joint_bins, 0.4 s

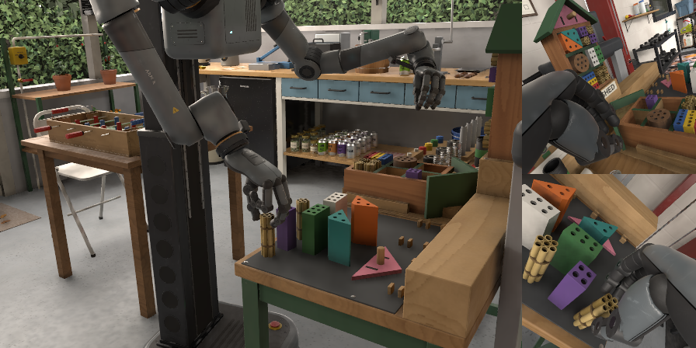R joints 23 103 -92 119 -33 -30 137, 354 -410 83, 1 0 -100, 98 -21 1, 32, tips 17 23 124, 26 71 125, 6 71 125, -13 40 67. L joints 18 33 0 89 93 -78 -44, 570 204 210, -7 -53 -85, -52 74 -42, 10, tips 17 -34 123, 25 -60 124, 6 -60 125, -14 -60 121. Torso joints 785. Base. Camera 702 -1224 441, -38 88 -29, 92 39 -3

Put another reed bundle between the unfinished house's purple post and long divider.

128 128 128 128 128 128 128 20 128 135 128 127 121 128 128 121 128 128 128 128 128 128 128 128 128 128 128 25 128 128 128 128 128 128 128 128 128 128 128 128 128 128 128 128
